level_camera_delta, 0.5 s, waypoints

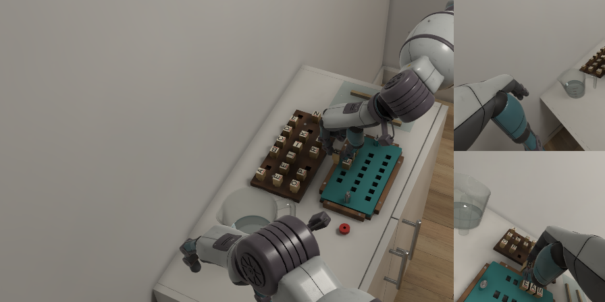R 152 1145 974, -7 100 3, -86 -8 50, 3, tips 21 40 153, 24 74 155, 9 54 85. L -76 934 527, -1 100 0, 76 0 -65, 119, tips 22 14 152, 30 -130 154, 6 -130 154. Camera 1242, -7 75 65, 100 9 0

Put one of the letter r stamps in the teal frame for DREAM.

R517529494500501499497t501509498i501491498m500501495 L500500500500500500500
